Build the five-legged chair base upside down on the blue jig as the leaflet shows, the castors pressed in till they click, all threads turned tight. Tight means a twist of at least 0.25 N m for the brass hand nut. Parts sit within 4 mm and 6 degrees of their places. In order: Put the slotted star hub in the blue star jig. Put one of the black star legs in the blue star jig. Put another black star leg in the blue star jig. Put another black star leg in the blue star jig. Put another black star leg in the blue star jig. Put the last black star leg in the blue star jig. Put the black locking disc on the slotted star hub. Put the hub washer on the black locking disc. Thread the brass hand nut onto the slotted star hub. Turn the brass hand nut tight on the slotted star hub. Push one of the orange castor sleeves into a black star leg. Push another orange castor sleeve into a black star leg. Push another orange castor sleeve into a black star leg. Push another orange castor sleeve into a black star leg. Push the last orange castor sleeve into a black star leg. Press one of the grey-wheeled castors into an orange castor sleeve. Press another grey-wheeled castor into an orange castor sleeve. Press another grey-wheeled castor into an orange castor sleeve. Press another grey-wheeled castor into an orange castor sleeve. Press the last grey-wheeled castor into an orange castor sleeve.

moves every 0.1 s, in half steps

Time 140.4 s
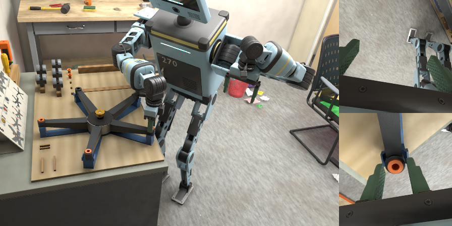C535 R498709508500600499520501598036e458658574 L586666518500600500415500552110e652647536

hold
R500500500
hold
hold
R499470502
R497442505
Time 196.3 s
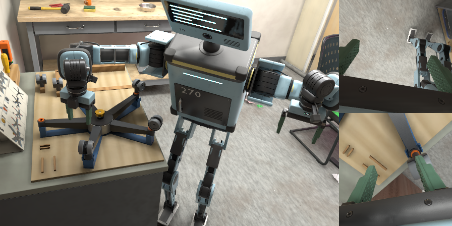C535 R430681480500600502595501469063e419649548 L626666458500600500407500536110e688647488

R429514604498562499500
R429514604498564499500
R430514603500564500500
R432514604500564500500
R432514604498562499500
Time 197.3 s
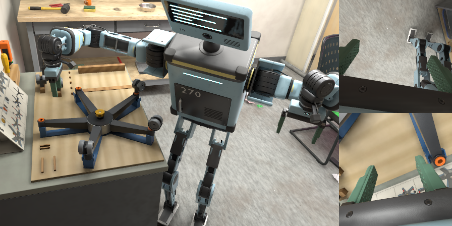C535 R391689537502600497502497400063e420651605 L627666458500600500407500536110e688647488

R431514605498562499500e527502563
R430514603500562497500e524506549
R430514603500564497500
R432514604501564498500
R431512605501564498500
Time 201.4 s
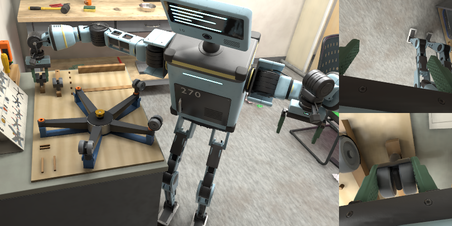C535 R351713596500600493405498468049e426652616 L626666458500600500407500536110e688647488

R504422488500494500500e502498504
R509418470500486500500
R519436438502470501500
R530458409502454501500
R535474390500446503500
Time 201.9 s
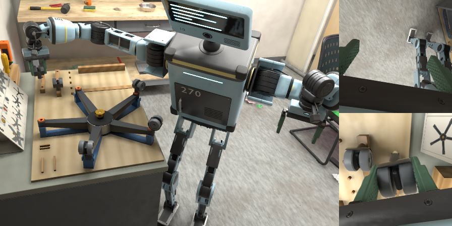C535 R356696581500600494418497443049e425651616 L627666458500600500407500536110e688646488

R537480384500444503500
R538482383502442501500
R537482384502440501500
R537482384502440501500
R538480383503442502500
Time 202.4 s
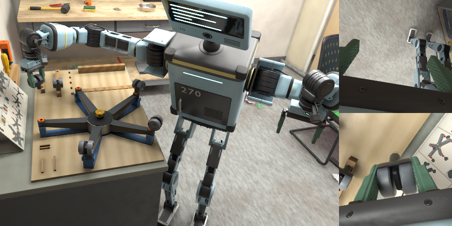C535 R367691548500600496461497408049e420651606 L626666458500600500407500536110e688646488

R538480383503442502500
R539482386502442501500
R537482384502442501500
R538482387502444501500
R533488401502450501500e489492422
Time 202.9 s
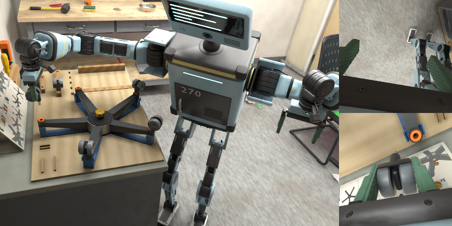C535 R377686517500600499515499401049e415652584 L626666458500600500407500536110e688646488

R526498421502460501500e494492435
R516516450500474500500
R507532476500488500500
R503524492
R501508498
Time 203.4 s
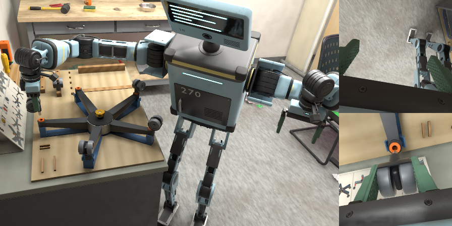C535 R380691507499600500531500405049e414652575 L626666458500600500407500536110e688647488

hold
hold
R500512503498500499500
R500524503
R502526501500498497500
R500524500
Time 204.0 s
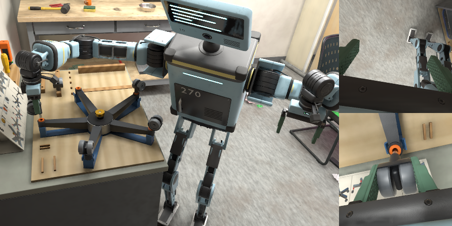C535 R380695508501600499532499405049e414653576 L626666458500600500407500536110e688647488

R500520500
R500516500
R500510500
hold
hold
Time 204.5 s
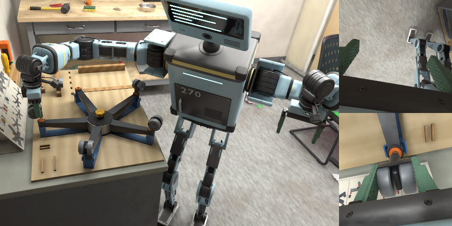C535 R380699508501600499532499405049e414654576 L626666458500600500407500536110e688647488

hold
R500512500
R502526501
R500528503
R499522502
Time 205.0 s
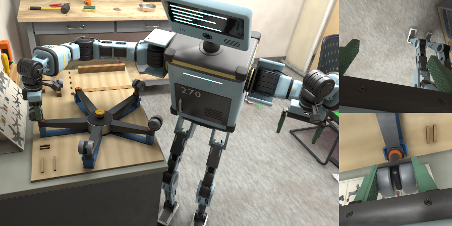C535 R380702508501600498532498405049e414655577 L627666458500600500407500536110e688647488

R500524500
R500532500
R499532502
R499530502
R499520502
R500510500
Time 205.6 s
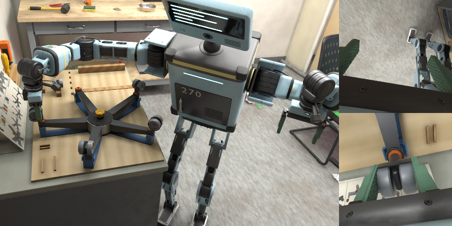C535 R380702508500600498532498405049e414655577 L627667458500600500407500536110e688647488

R498500499
R498492499
R500490500
R503490500
hold
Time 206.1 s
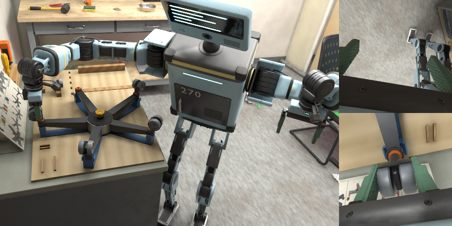C535 R380702508499600499532499405049e414655577 L626666458500600500407500536110e688647488

hold
R501502498501500496514
R500506500
R500506500
hold
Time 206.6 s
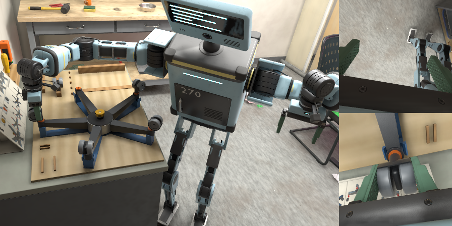C535 R380702507500600499532499405049e414655577 L627666458500600500407500536110e688647488

hold
hold
hold
R502500501
hold
hold
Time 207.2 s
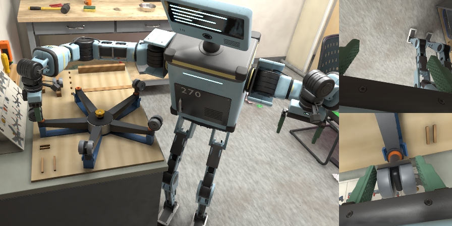C535 R380702507501600499532498405063e414655577 L627666458500600500407500536110e688647488

hold
R500474500
R500444500
R499420502500502500500
R499412509500506500500
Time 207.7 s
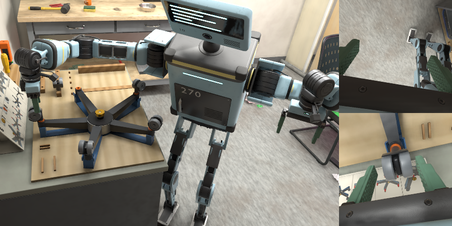C535 R380689508501600498531498405063e414653575 L627666458500600500407500536110e688647488

R499430533500518500500
R495460563500534500500
R490492591498548499500
R490514608498558499500
R492524616498564499500
